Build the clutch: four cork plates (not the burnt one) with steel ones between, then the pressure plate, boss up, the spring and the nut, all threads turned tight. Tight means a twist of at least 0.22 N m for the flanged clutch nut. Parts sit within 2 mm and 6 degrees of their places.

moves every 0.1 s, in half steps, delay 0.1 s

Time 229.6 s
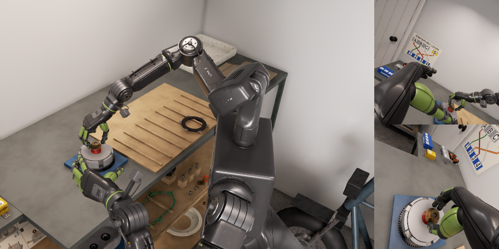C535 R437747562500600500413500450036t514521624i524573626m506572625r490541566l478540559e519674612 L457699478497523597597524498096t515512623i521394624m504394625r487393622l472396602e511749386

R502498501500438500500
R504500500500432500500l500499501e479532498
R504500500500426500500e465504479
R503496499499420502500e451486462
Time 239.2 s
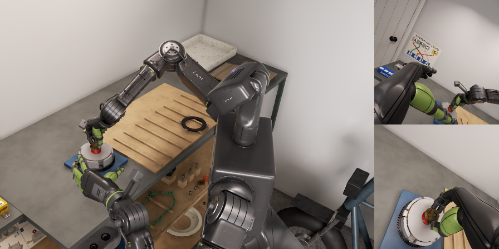C535 R437747562499600500436500577024t513527624i523566625m505565624r490540557l478540552e502670596 L457699478497523597597524498096t515512623i521394624m504394625r487393622l472396602e512749386

R502498501501468498500t502493500i500506500m501508500r500501504l501500503
R502498501499444497500t501496500m501505500r500500505l501499503
R504500502498418499500m501502500l501499505
R506500502500404500500m500500501e561506553
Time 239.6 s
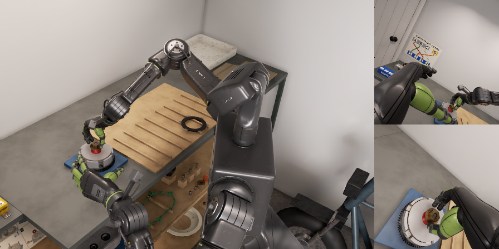C535 R437747562501600500410501544037t515521624i523572625m506573624r490540562l479539556e509671604 L457700478497523597597524498096t515512623i521394624m504394625r487393622l472396602e512749386

R504498502500402500500r500500502l500500504e554492537
R503498499497414501500r500500502l500500502e537478515
R500498500497432501500e522472500
R500498500500444500500r500500502
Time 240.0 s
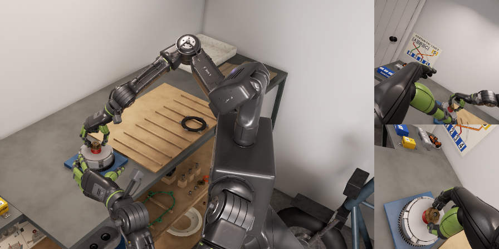C535 R437748563501600500402500482037t515521624i523572625m506572625r490540564l479539559e518668608 L457699478497523597597524498096t515512623i521394624m504394625r487393622l472396602e512749386

R500496500500446500500e508514512
R502498501499444502500
R504498502499444502500
R504498502500442500500
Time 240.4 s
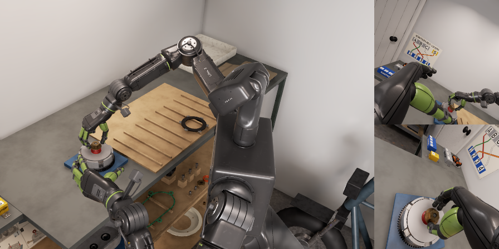C535 R437747563500600500417500445037t515521624i523572625m506572625r490540566l479539559e519675612 L457699478497523597597524498096t515512623i521394624m504394625r487393622l472396602e512749386

R502498501500438500500
R503500499500430500500e471526491
R503500499500424500500e457498472
R503498499500416500500e444480453
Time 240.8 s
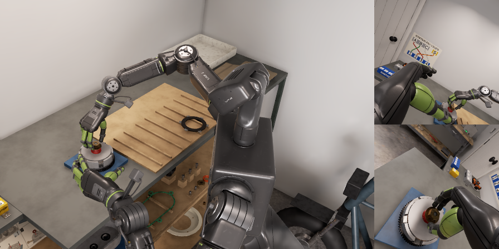C535 R437748563501600500454501411037t515521624i523572625m506572625r490540566l479539559e514680611 L457699478497524597597524498096t515512623i521394624m504394625r487393622l472396602e511749386

R503496499500410500500e432478438
R501494498499436502500e449486451
R502496496497474501500
hold
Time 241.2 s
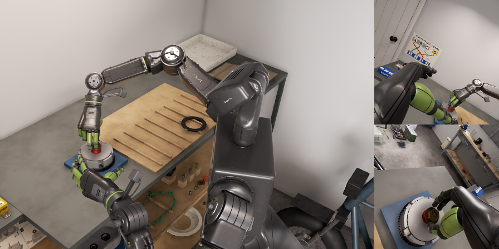C535 R437747563500600500497500400037t515521624i523572625m506572625r490540566l479539559e504677602 L456700478497523597597523498096t515512623i521394624m504394625r487393622l472396602e512749386

R504498502500500500500
Rt500503501i500498501m500496500
R500498500500496500500t500504501i500497501m500495500
R501498498500492500500t500504500i500496500m500495500e491498490
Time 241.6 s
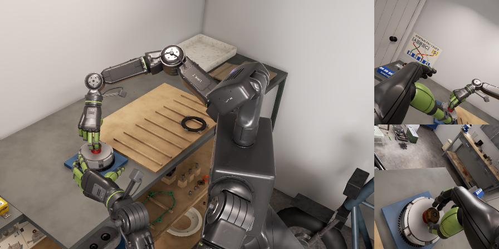C535 R437747563500600500498500400032t515523625i523571626m506569625r490540566l479539559e504678601 L457699478497523597597524498096t515512623i521394624m504394625r487393622l472396602e512749386

R501498498500492500500t500506500i500494500m500495500e490494487
R502498501502492501500t500506500i500494500m500495500e490494487
R504498502500498500500i500495500m500495500e495500496
R504498502500506500500t500501500i500498500m500499500e503500503
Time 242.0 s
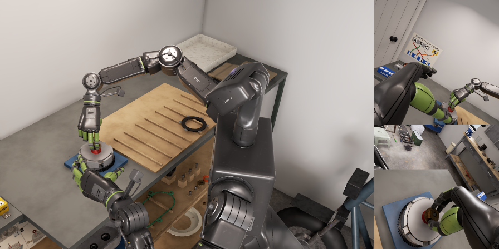C535 R437747563500600500503500400023t515527625i524566626m506565626r490540566l479539559e502677599 L457700478497523597597524498096t515512623i521394624m504394625r487393622l472396602e512749386

R504500502500516500500t501510497i499494498m500495498r500500499l500500499e512502513
R503500503500528500500t502521493i499490496m500491495r500500497l500500497e521506524
R501500503502556501500t504529489i498485495m500486494l501500497e539496536
R502498501502586501500m500486494r500500497
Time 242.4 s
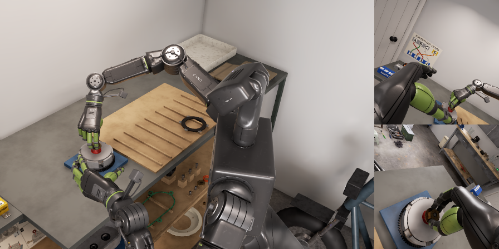C535 R437748563500600500479500402020t514530624i524565625m506565625r491540563l479539557e508676604 L457699478497523597597523498096t515512623i521394624m504394625r487393622l472396602e512749386

R502498501500602500500m499485494r500500497l501501498
R503498499500604500500l501500498e530408473
R502498501500580500500r499500497l500500498
R502498501502550501500r499500497l500500498
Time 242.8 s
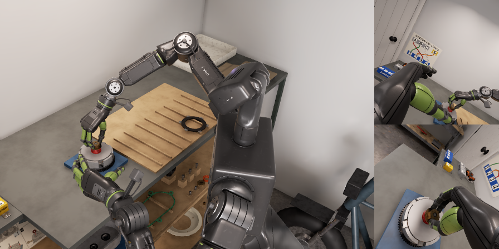C535 R437748563501600499421500438020t514530624i524565625m506565625r491540560l479539555e515661602 L457699478497523597597524498096t515512623i521394624m504394625r487393622l472396602e512749386

R502498501502534501500
R501498503502528501500r500501498l500501498e496470468
R501498503500528500500e500484485
R503498503501528498500e500492494
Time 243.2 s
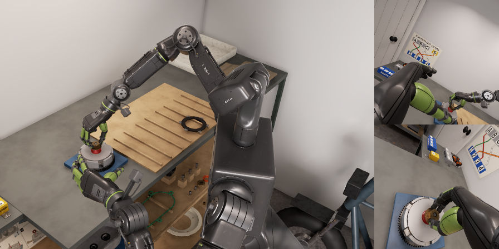C535 R437748563500600500409500458020t515530624i524565625m506564625r490541558l479540552e515654596 L457700478497523597597524498096t515512623i521394624m504394625r487393622l472396602e512749386

R502498501501528498500r500501499l500501499e501496498
R502498501500530500500e500500500
R504498502500534500500e498500499
R502498501500538500500r500501499l500501499e498502499
